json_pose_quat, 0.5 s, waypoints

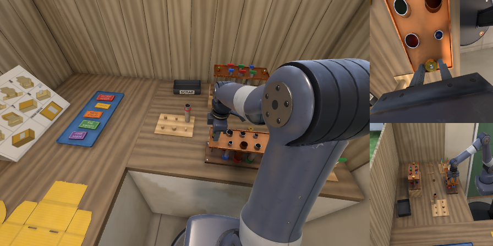R 460 107 153, 0 0 -100, -99 -12 0, 36. Base. Camera 19 167 702, 66 11 -74, 17 -99 0
{"arm": {"position": [0.460, 0.107, 0.153], "rotation": [0.000, 0.748, -0.663, -0.002], "gripper": 0.036}, "base": [0.000, 0.000, 0.000]}

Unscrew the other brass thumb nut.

{"arm": {"position": [0.459, 0.107, 0.153], "rotation": [0.002, 0.254, -0.967, 0.001]}}
